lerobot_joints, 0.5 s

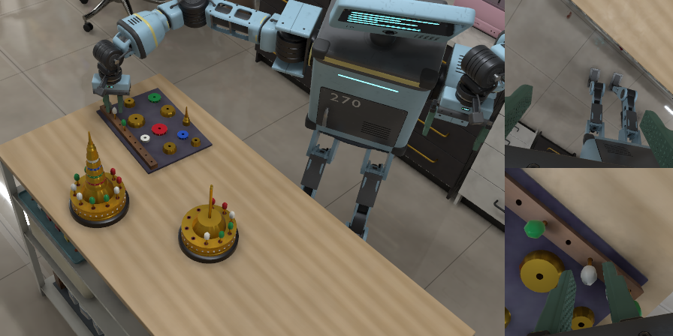R joints 102 101 -96 73 -83 76 -50, 265 -750 72, 0 1 -100, 37 -93 -1, 29. L joints 8 143 43 108 144 -89 45, 364 233 427, 0 0 -100, 0 -100 0, 110. Torso joints 453. Base. Camera 1525 57 1356, -67 -17 -72, -34 94 9
{"right_j1.pos": 101.7, "right_j2.pos": 100.7, "right_j3.pos": -96.3, "right_j4.pos": 73.5, "right_j5.pos": -83.4, "right_j6.pos": 76.0, "right_j7.pos": -49.7, "right_grip.pos": 26, "left_j1.pos": 7.8, "left_j2.pos": 142.7, "left_j3.pos": 43.1, "left_j4.pos": 107.8, "left_j5.pos": 144.1, "left_j6.pos": -89.2, "left_j7.pos": 44.7, "left_grip.pos": 100, "t1.pos": 452.8, "forward.pos": 0.0, "left.pos": 0.0, "turn_left.pos": 0.0}

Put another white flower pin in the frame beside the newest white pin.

{"right_j1.pos": 101.3, "right_j2.pos": 100.9, "right_j3.pos": -96.9, "right_j4.pos": 74.2, "right_j5.pos": -83.8, "right_j6.pos": 74.4, "right_j7.pos": -49.2, "right_grip.pos": 0, "left_j1.pos": 7.8, "left_j2.pos": 142.7, "left_j3.pos": 43.1, "left_j4.pos": 107.8, "left_j5.pos": 144.1, "left_j6.pos": -89.2, "left_j7.pos": 44.7, "left_grip.pos": 100, "t1.pos": 452.9, "forward.pos": 0.0, "left.pos": 0.0, "turn_left.pos": 0.0}
